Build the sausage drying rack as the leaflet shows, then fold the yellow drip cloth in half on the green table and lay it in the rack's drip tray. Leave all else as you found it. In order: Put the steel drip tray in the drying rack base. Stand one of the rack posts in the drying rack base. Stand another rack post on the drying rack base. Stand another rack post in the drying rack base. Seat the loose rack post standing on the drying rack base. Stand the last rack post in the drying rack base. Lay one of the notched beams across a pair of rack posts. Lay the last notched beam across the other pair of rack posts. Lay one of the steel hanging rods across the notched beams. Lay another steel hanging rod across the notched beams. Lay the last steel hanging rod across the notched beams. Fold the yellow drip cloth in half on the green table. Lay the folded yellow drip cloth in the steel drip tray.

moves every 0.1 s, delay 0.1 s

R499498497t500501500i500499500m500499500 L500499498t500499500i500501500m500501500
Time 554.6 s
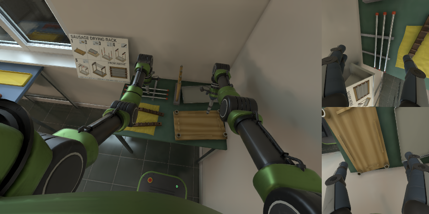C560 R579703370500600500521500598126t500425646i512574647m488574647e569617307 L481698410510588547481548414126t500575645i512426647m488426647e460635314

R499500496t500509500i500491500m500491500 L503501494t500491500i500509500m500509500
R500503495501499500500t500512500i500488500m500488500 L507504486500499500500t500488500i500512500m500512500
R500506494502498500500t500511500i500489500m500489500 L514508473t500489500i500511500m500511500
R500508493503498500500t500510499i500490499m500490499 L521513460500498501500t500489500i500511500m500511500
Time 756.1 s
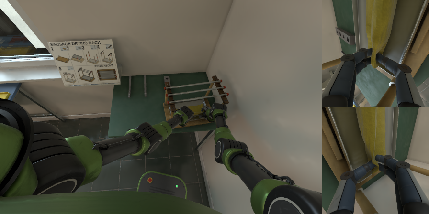C560 R582742374489573567489432572000t500494642i512508645m488508645e567647276 L532742368489573567511568427000t500507642i512493644m488493645e484644291

R500500494 L501499491
R500500494 L500499490
R500498495t500503498i500497498m500496498 L500498492t500498499i500502499m500502499
Rt500493501i500505500m500505500 L499498495t500507502i500493501m500494501
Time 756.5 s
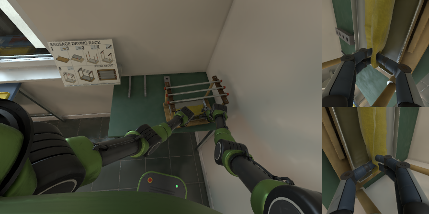C560 R583743373489573567489432572000t500494642i512508645m488508645e567647275 L533742366489573567511568427000t500507642i512493644m488493645e483645289

R499496498t500486503i500511501m500511501 L499497498t500513504i500488502m500488502
R499496499t500485503i500512501m500512501 L499496499t500514504i500487502m500487502
R499496499i500509501 L500496500t500509502m500492501
R499496499t500496501i500504501m500504501 L499496499
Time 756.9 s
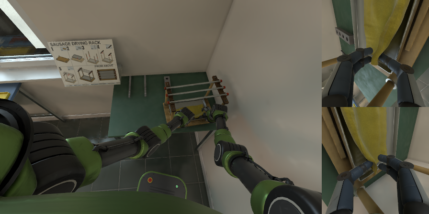C560 R583742373489573567489432572016t500483645i512516646m488516646e567648274 L533742365489573567511568427017t500518645i512484646m488484646e483646288

R499496499 L499496499i500499500
R499495498 L499495498
R500493492501500500500 L500493492501500500500
R501490485502500500500 L501490486503500500500
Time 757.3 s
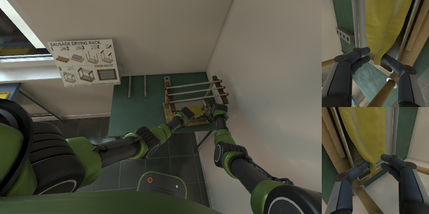C560 R583741373489573567489432572025t500479646i512520647m488520647e566649273 L533741365489573567511568427024t500521646i512480647m488480647e482646287

R503486478503500500500 L502487478504500500500
R503484472504500501500t500496500i500503500m500504500 L503484473504500500500t500504500i500496500m500495500
R504482466505500501500t500488500i500512500m500512500 L504483466504500501500t500512500i500487500m500487500
R505482461505500501500t500485500i500515500m500515500 L505482461504500501500t500515500i500485500m500485500
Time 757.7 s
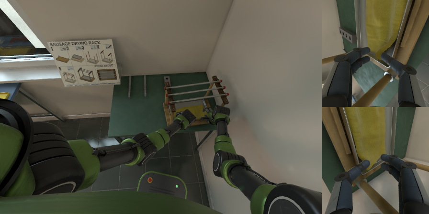C560 R584737367489572569489430571026t500478646i512521647m488521647e565653263 L534737359489571569511570429026t500522646i512480646m488480647e478650280

R506482457505500500500 L507482456505500501500
R507482454504500500500 L507482453t500506500
R507482452504500501500 L507483452504500501500
R507483453504500501500 L506484453504500500500
